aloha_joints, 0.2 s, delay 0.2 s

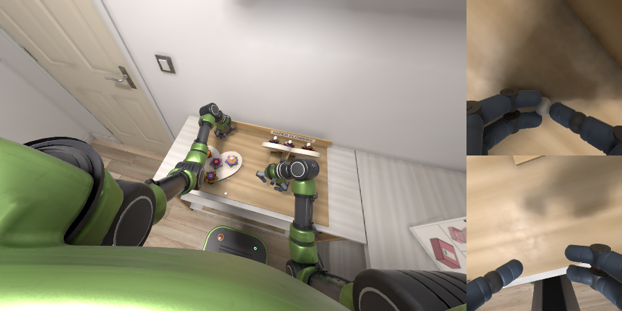R joints -14 -5 127 37 -101 128, 398 -73 111, 0 0 -100, -17 -99 0, 42, tips 0 -30 130, 12 29 131, -12 29 131. L joints 8 27 69 34 -76 119, 674 239 25, 0 0 -100, 63 -78 0, 6, tips 0 14 130, 12 -11 132, -12 -9 131. Torso joints 621. Base. Camera 99 19 811, 49 14 -86, 28 -96 0
[0.132, 0.480, 1.209, 0.599, -1.319, 2.078, 0.05, 0.000, 0.014, 0.130, 0.012, -0.011, 0.132, -0.012, -0.009, 0.131, -0.250, -0.093, 2.223, 0.639, -1.755, 2.236, 0.33, 0.000, -0.030, 0.130, 0.012, 0.029, 0.131, -0.012, 0.029, 0.131, 0.621, 0.000, 0.000, 0.000]

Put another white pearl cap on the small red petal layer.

[0.121, 0.261, 1.648, 0.563, -1.485, 2.243, 0.00, 0.000, 0.010, 0.128, 0.012, -0.008, 0.130, -0.012, -0.008, 0.130, -0.250, -0.093, 2.223, 0.639, -1.755, 2.236, 0.33, 0.000, -0.030, 0.130, 0.012, 0.028, 0.131, -0.012, 0.029, 0.131, 0.621, 0.000, 0.000, 0.000]
